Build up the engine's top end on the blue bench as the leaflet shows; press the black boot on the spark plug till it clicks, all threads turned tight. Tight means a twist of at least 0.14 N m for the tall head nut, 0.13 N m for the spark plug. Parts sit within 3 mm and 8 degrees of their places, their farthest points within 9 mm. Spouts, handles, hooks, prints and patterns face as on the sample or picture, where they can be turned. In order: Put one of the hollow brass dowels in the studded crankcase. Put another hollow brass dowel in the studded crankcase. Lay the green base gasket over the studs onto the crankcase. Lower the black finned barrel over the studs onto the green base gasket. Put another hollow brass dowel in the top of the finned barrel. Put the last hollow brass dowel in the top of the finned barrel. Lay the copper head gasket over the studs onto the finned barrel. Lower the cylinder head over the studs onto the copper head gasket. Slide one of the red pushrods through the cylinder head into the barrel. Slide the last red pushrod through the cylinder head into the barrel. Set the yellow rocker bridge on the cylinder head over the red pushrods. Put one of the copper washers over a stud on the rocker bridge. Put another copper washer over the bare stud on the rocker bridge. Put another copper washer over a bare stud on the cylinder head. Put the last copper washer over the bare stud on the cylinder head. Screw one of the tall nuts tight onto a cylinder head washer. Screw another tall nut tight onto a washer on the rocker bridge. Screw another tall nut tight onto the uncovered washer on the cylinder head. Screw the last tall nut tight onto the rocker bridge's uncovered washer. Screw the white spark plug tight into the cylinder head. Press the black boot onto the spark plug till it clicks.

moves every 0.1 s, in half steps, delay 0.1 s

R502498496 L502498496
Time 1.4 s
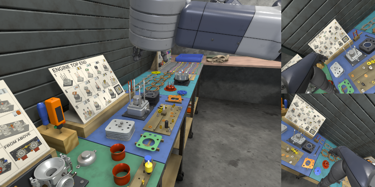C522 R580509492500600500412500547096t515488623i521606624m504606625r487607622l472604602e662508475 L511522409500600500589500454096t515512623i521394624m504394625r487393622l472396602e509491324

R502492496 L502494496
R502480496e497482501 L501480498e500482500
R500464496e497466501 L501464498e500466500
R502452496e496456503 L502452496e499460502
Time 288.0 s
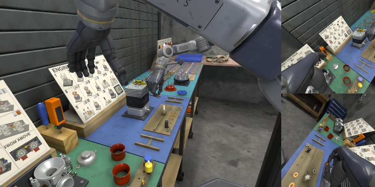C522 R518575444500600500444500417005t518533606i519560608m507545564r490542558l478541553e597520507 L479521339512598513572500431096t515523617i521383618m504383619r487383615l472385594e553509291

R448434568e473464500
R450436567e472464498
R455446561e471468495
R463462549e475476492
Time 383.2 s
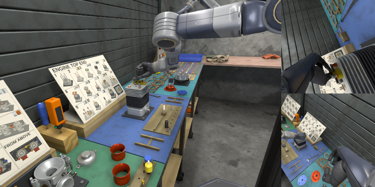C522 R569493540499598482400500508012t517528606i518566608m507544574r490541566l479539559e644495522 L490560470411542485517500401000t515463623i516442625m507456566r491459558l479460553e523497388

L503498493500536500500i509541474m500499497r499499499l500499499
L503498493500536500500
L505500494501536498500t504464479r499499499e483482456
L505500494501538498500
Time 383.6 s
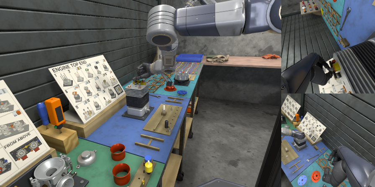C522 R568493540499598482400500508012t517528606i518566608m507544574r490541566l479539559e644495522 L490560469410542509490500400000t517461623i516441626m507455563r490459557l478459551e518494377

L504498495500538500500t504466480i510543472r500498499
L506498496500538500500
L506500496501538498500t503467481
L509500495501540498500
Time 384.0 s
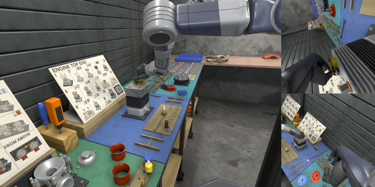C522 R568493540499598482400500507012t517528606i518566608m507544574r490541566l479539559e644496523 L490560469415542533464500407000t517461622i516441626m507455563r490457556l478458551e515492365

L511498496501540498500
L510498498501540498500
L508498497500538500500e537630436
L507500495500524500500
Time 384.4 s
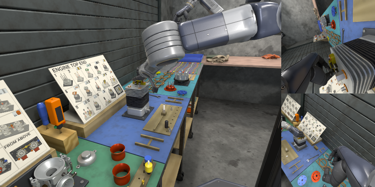C522 R568493540499598482400500507012t517528606i518566608m507544574r490541566l479539559e644496523 L489560468428542555439500421000t518461622i516441626m507455563r490457556l478459551e516505350

Lt501467482
hold
Lt501469484
Lt500474488i508538480
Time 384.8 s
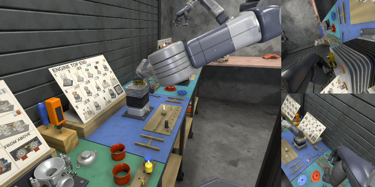C522 R569494540499598482400500508012t517528606i518566608m507544574r490541566l479539559e645496522 L489560468431542559435500424000t517460622i515439626m507455563r490457556l478459551e520516345

Lt500490497i503516495
L510498503t500501500i500499500
Lt501501499i500498500
L501498503t501501499i499495500
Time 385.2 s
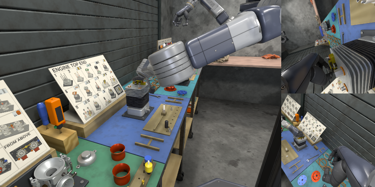C522 R569493540499598482400500508012t517528606i518566608m507544574r490541566l479539559e645496522 L490560468432543560434500425001t517464623i516440626m507455563r490457556l478459551e520516345

Lt501501499i499494500
hold
L500498500
hold
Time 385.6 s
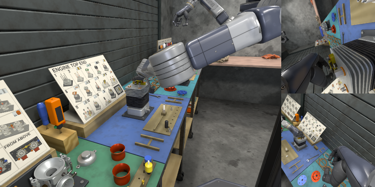C522 R569494540499598482400500508012t517528606i518566608m507544574r490541566l479539559e644495522 L490560469432543560434500425007t517467622i515434626m507455563r490457556l478459551e520517345

Lt500499499
hold
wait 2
L501488498t500498499
L501480498
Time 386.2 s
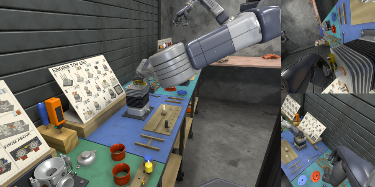C522 R569494540499598482400500508012t517528606i518566608m507544574r490541566l479539559e644495523 L490560469432543560434500425007t518467622i515433626m507455563r490457556l478459551e520517346

L501478498t500497499
L504484497m500500501
L502490496t499502502i500501499m500500502r500501502l500501504
Lt498505503i500502499m500501507r500502506l500501503
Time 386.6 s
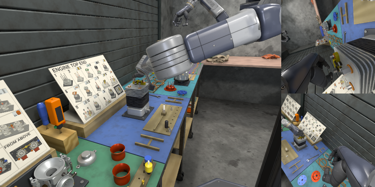C522 R569494540499598482400500508012t517528606i518566608m507544574r490541566l479539559e644495523 L490557469432543560434500425005t518464621i515433626m507455563r490457556l478459551e518512346

Lm500501505r500502504l501502506
Lt498504502m500502505r500502506l501501504
Lm499500505r500501505l501501504
Lm499500505r500501505l500500502
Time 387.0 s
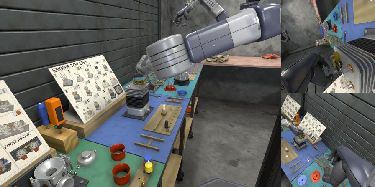C522 R569494540499598482400500508012t517528606i518566608m507544574r490541566l479539559e644495523 L490556469432543560434500425009t516470624i515435625m507457569r490460562l479461557e518512345

Lm500499504r500500502l500500502
L499498497i500501500r500500501
hold
hold
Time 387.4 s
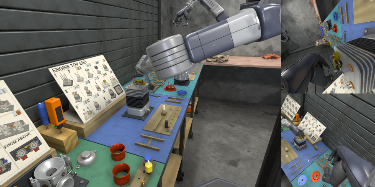C522 R569494540499598482400500508012t517528606i518566608m507544574r490541566l479539559e644495523 L490556469432543560434500425010t515471624i515435625m507457574r490460566l479461559e518512345

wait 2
Le498494504
Le495486506
Le495484506
Le496486505
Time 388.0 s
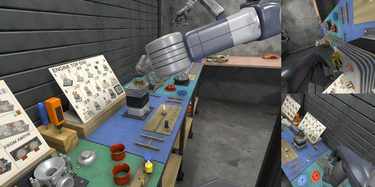C522 R569494540499598482400500508012t517528606i518566608m507544574r490541566l479539559e645495522 L490556469432543560434500425010t515471624i515435625m507456574r490460566l479461560e518510346

hold
Le497490505
hold
Le497490505
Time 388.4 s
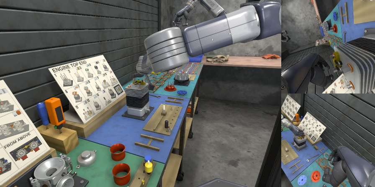C522 R569493540499598482400500508012t517528606i518566608m507544574r490541566l479539559e645495522 L490556469432543560434500425010t515471624i515435625m507456574r490460566l479461560e517507347

L502500496
Le497490507
hold
Le497488507
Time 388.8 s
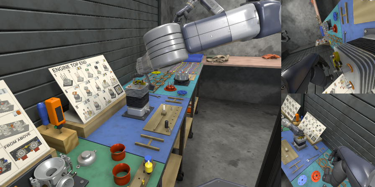C522 R569494540499598482400500508012t517528606i518566608m507544574r490541566l479539559e645495522 L490557469432543560434500425010t515471624i515435625m507456574r490460566l479461560e516505347

hold
Le497488507
hold
Le497486512
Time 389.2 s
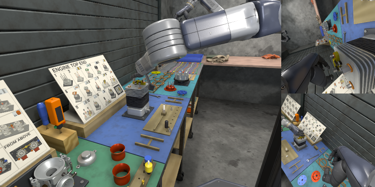C522 R569494540499598482400500508012t517528606i518566608m507544574r490541566l479539559e645495522 L490556469432543560434500425010t515471624i515435625m507456574r490460566l479461560e516503348

hold
Le497484512
Le495474515
hold
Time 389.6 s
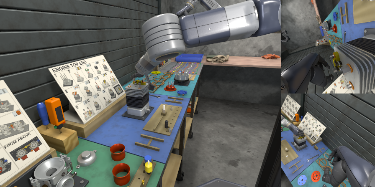C522 R569494540499598482400500508012t517528606i518566608m507544574r490541566l479539559e645495522 L490556469432543560434500425010t515471624i515435625m507456574r490460566l479461560e515501349

hold
hold
L504480497498496495500t500502500i500498500
L508462497495492487500
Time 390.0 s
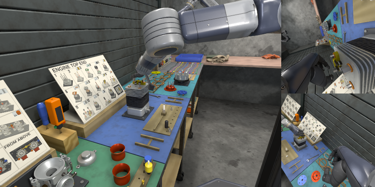C522 R569494540499598482400500508012t517528606i518566608m507544574r490541566l479539559e645495522 L490556469432543560434500425010t515471624i515435625m507456574r490460566l479461560e515498350

L518458495492486479500
L534466494491482472500
L552492489491480469500
L564516486490480471500
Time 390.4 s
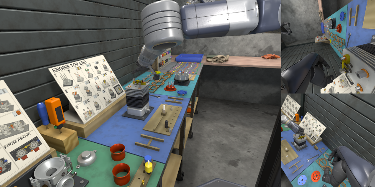C522 R569494540499598482400500508012t517528606i518566608m507544574r490541566l479539559e645495522 L494549468435556551442506419013t515473624i515434625m507456574r490460566l479461560e515495348

L568528484490480471500
L572532484491480472500
L574536484491480472500
L574538484490480471500
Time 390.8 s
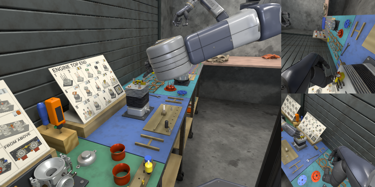C522 R569493540499598482400500508012t517528606i518566608m507544574r490541566l479539559e645495522 L509555465443574537457512410013t515473624i515434625m507456574r490460566l479461560e519515346

L574538484490480471500
L574538484490480471500
L574540484490480471500
L570542484490480471500
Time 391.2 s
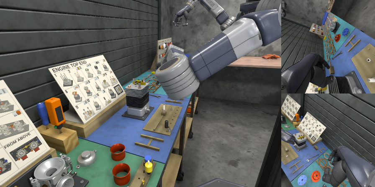C522 R569494540499598482400500508012t517528606i518566608m507544574r490541566l479539559e644495522 L526565462457587522475512404013t515473624i515434625m507456574r490460566l479461560e525527349

L558548486490480471500
L545556490490480471500
L528566493490480471500e522526510
L513574495491482472500e520522509
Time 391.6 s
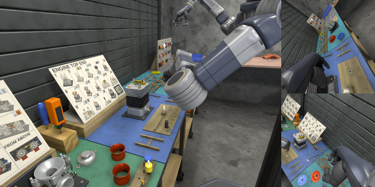C522 R569494540499598482400500508012t517528606i518566608m507544574r490541566l479539559e644495522 L539576459476596510493508401013t515473624i515434625m507456574r490460566l479461560e532537352

L505578498491482472500e521522508
L500572500492484474500e519518511
L498554499494488484500e514512509
L499536497497494492500e509508504
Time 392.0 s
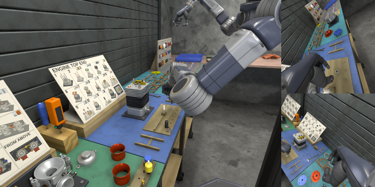C522 R568493540499598482400500508012t517528606i518566608m507544574r490541566l479539559e644495522 L542593459496600501508501400013t515473624i515434625m507456574r490460566l479461560e537541354

L501518498e504504502
hold
L500500496
hold
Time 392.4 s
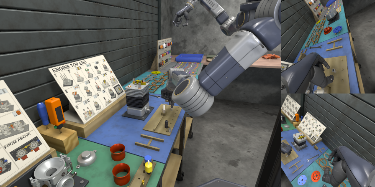C522 R569494540499598482400500508012t517528606i518566608m507544574r490541566l479539559e644495522 L542598459500600500511500401013t515473624i515434625m507456574r490460566l479461560e538543355

L501498498500498500500
L502500501502492501500
L504502502502486501500
L505504504500478500500
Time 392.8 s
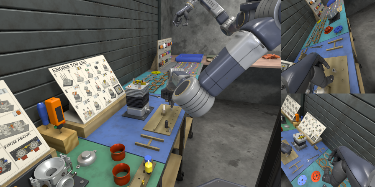C522 R569494540499598482400500508012t517528606i518566608m507544574r490541566l479539559e644495522 L542599459500600500513500401013t515473624i515434625m507456574r490460566l479461560e539543355

L505506504500472500500
L505508504500474500500
L505508504502478501500
L504512502501486503500
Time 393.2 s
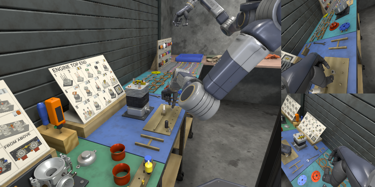C522 R569494540499598482400500508012t517528606i518566608m507544574r490541566l479539559e644495522 L542600460500600500531500405013t515473624i515434625m507456574r490460566l479461560e544547356

L500516500500494500500
L501520498500498500500
L504520497
L502512496
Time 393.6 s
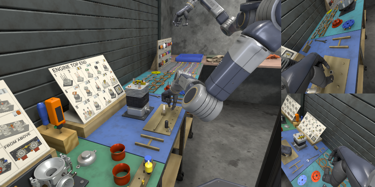C522 R569494540499598482400500508012t517528606i518566608m507544574r490541566l479539559e644495522 L542604461500600500538500407013t515473624i515434625m507456574r490460566l479461560e546549357

hold
hold
L501498498t500495500i500504500
L503498499t500494500i500505500
hold
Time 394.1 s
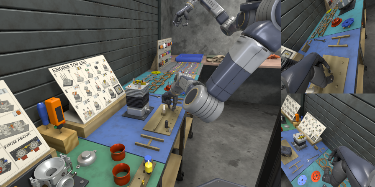C522 R569494540499598482400500508012t517528606i518566608m507544574r490541566l479539559e644495522 L543606461500600500538500407012t515472624i515434625m507456574r490460566l479461560e547550357

L501498498t500495500i501505500
Lt500496500i501505500
Lt500496500i501505500
Lt500498499i500502499
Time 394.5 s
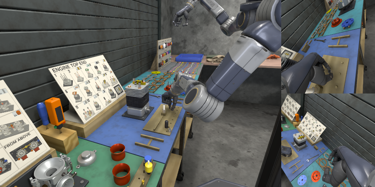C522 R569494540499598482400500508012t517528606i518566608m507544574r490541566l479539559e644495522 L543605461500600500538500407003t515466625i516440626m507456574r490460566l479461560e547550358

Lt501493497i501507497m500500499r500500499l500500499
Lt501487495i501512495m500500497r500500497l500500497
Lt501486495i502513495l501500497
Lm500500497r500500497
